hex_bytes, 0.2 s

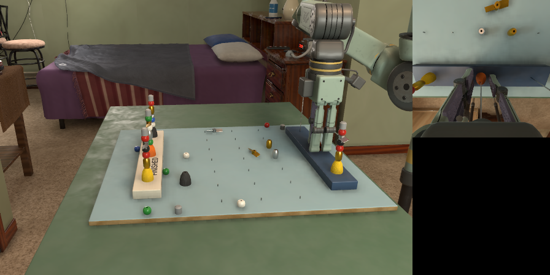R 241 304 759, 0 100 0, -9 0 100, 32. Base. Camera 355, 0 37 93, 100 0 0

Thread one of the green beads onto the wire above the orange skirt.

8377DE706813810801C37800800800
